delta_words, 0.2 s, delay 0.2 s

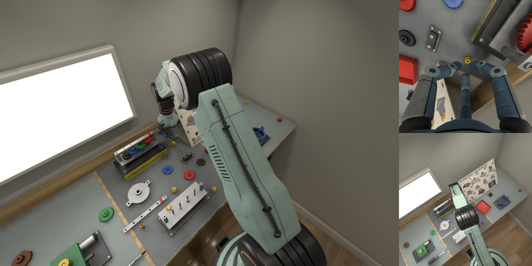R -138 611 577, 1 100 1, -68 0 73, 19, tips 0 -18 147, 15 9 146, -15 9 146. Base. Head -43 46. Camera 715, 0 72 69, 100 0 0

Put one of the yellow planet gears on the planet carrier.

R left 2 down 42 away 21 tipaway 0 open 1t500500500i500500500m500500500 B500500500 E501500
